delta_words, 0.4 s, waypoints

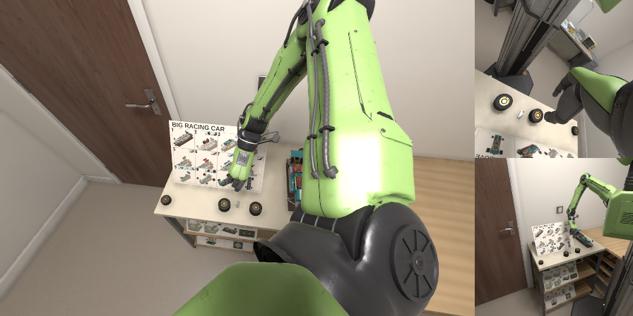R 6 543 316, -16 98 6, -27 1 -96, 26, tips 15 19 124, 15 75 126, 7 44 75, -10 40 66. Base. Head -38 52. Camera 749, 0 79 61, 100 0 0

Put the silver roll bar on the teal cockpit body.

R left 1 down 94 tipnear 1 close 1t500501500i500500500m500500500r500500500
